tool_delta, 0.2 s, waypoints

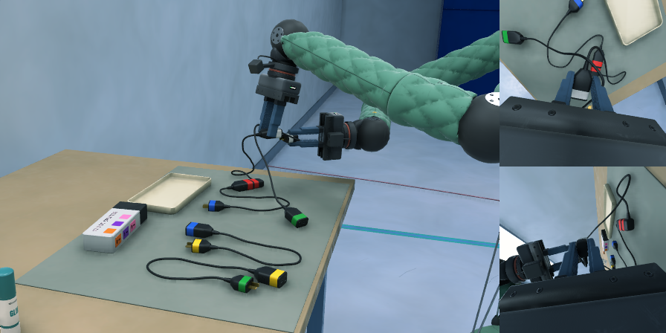R 113 342 1353, -97 0 -24, 0 100 0, 17. L 47 305 1276, -22 97 -13, -48 1 87, 29. Camera 458, 1 29 96, 100 -2 0

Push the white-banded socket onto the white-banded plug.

R516503502500500500483 L504494489500500500471
